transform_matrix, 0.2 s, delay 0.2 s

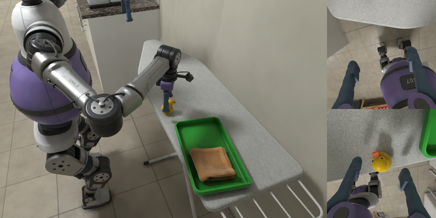R 452 -373 941, 0 1 -100, -50 -87 -1, 80. L 421 100 1132, 0 0 -100, 0 -100 0, 100. Camera 176 -1045 1563, 26 69 -68, 93 -36 0
right matrix: 0.867 -0.497 -0.003 0.452 -0.497 -0.867 0.008 -0.373 -0.007 -0.006 -1.000 0.941; gripper: 0.080
left matrix: 1.000 0.000 0.000 0.421 0.000 -1.000 0.000 0.100 0.000 0.000 -1.000 1.132; gripper: 0.100

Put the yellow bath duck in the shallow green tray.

right matrix: 0.865 -0.501 -0.002 0.452 -0.501 -0.865 0.008 -0.373 -0.006 -0.006 -1.000 0.900
left matrix: 1.000 0.001 0.000 0.421 0.001 -1.000 0.000 0.100 0.000 0.000 -1.000 1.132
